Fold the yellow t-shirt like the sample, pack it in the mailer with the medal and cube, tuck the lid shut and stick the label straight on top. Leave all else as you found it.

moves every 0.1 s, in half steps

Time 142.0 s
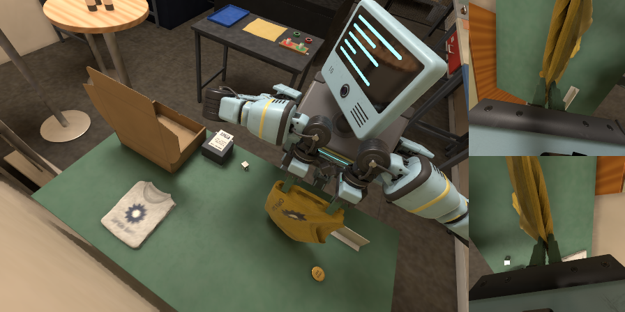C554 R558653330485594470456467417007e501619383 L589651313485595471544532584007e661616288

R498480499494500503500 L498480499
L498494499497500501500
R500500500500500500500
hold
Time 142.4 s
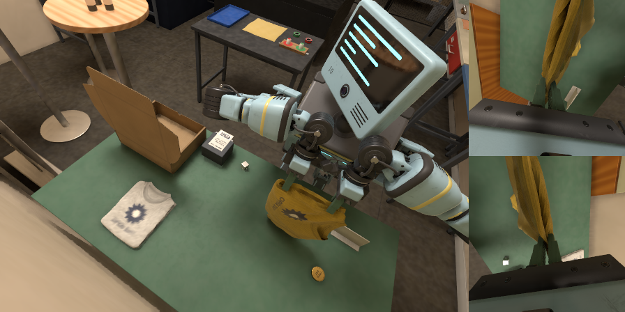C554 R558651330484594469456465417007e501618384 L589650313485594470544534583007e661615289

hold
hold
hold
hold
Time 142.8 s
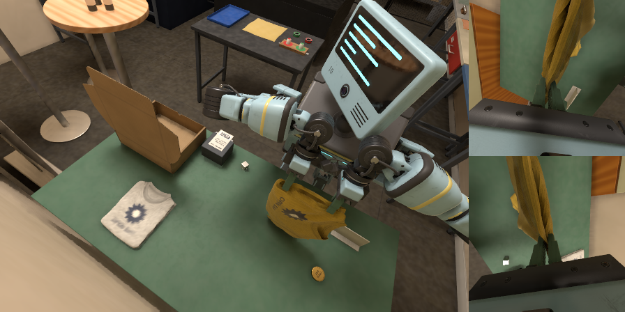C554 R558651330484594469456465417007e501618384 L589650313485594469544534583007e661615289

hold
hold
hold
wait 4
B500499500
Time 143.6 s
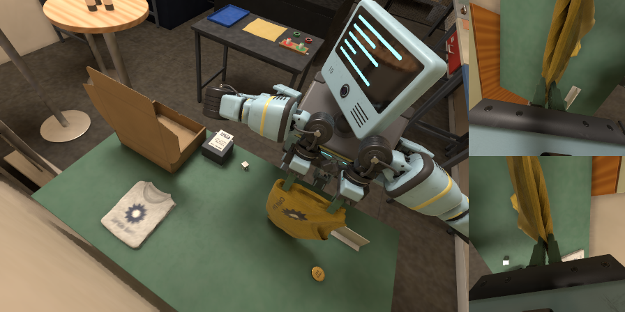C554 R558651330484594469456465417007e501618384 L589650313485594470544534583007e661615289

B499497500
B499495500
B498493500
B498491500
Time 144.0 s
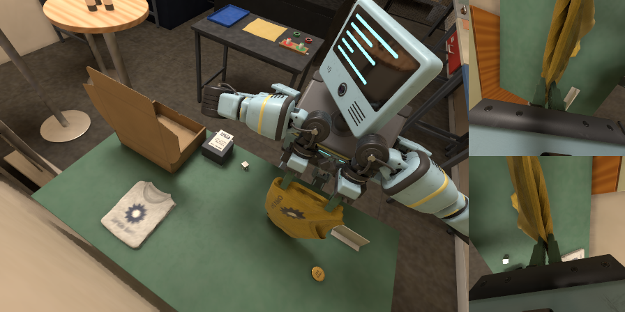C554 R556651331484594469456465417007e500618385 L588650314485594470544534583007e660615290

B497489500
B497487500
B497485500
B496483500
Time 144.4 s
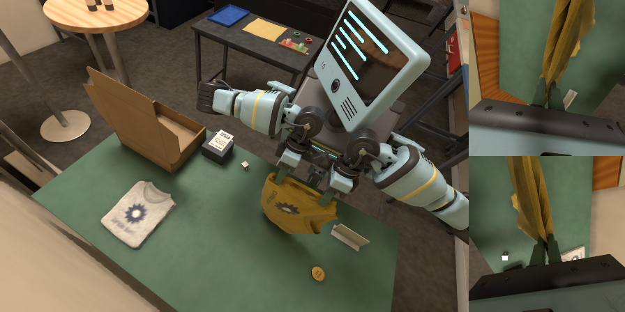C554 R552651335484594469456465417007e496618389 L584650318485594470544534583007e655615294

B495481500
B495479500
B494477500
B494476500
